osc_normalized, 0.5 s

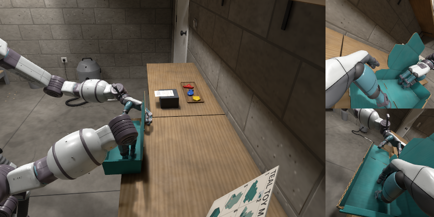R 754 -180 883, -3 -2 -100, 19 98 -3, 25, tips 21 35 153, 30 80 154, 6 80 154. L 782 43 912, -10 -91 -40, -98 16 -10, 119, tips 21 14 152, 30 -127 155, 6 -130 155. Base. Camera 835 -928 1568, 8 85 -51, 100 -9 1

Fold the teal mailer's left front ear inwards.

[0.000, 0.000, 0.000, 0.000, 0.000, 0.000, 0.49, 0.000, 0.000, 0.000, 0.000, 0.000, 0.000, 0.000, 0.000, 0.000, -0.141, 0.047, -0.009, -0.018, 0.152, -0.255, -1.00, 0.000, 0.000, 0.000, 0.000, 0.000, 0.000, 0.000, 0.000, 0.000, 0.000, 0.000, 0.000]
